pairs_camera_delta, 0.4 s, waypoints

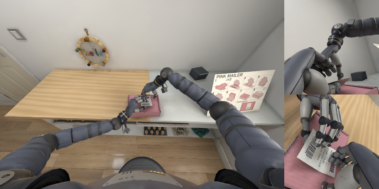R 56 21 688, 11 64 76, -99 2 13, 47, tips 15 16 124, 21 77 125, 4 78 125, -12 78 121, -28 80 109. L 23 59 622, 84 -12 54, -9 93 36, 22, tips 15 -26 124, 21 -63 126, 4 -63 126, -13 -64 122, -28 -65 110. Base. Head 0 50. Camera 632, 0 -64 -76

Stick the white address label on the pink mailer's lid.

R: position x=+2 y=+8 z=+9 rotation rx=-0.6 ry=+1.3 rz=-0.8 grip=+6 thumb thumb_x=+0 thumb_y=+0 thumb_z=+0 index index_x=+0 index_y=+8 index_z=+0 middle middle_x=+0 middle_y=+3 middle_z=+1 ring ring_x=+0 ring_y=+0 ring_z=+0 little little_x=+0 little_y=+0 little_z=+0 | L: position x=+0 y=-2 z=+1 rotation rx=-0.2 ry=+0.0 rz=+0.0 grip=-5 thumb thumb_x=+1 thumb_y=-5 thumb_z=+1 index index_x=+0 index_y=+0 index_z=+0 middle middle_x=+0 middle_y=+0 middle_z=+0 ring ring_x=+0 ring_y=+0 ring_z=+0 little little_x=+0 little_y=+0 little_z=+0 | base forward=+0 left=+0 turn_left=+0.0 | head pan=+0.1 tilt=+0.0
